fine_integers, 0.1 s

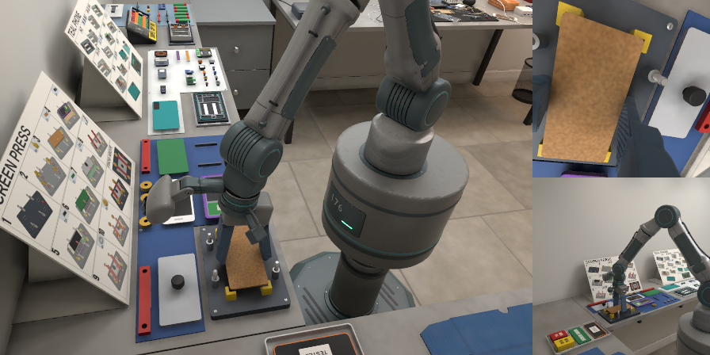R 545 87 43, 16 -5 -99, 95 -28 17, 70. Base. Camera 754 540 657, -41 -65 -64, -87 49 6
54546,8691,4263,24033,17955,1451,7042,0,0,0

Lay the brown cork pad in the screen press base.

54668,8637,3759,24033,17945,1473,6817,-7,22,2
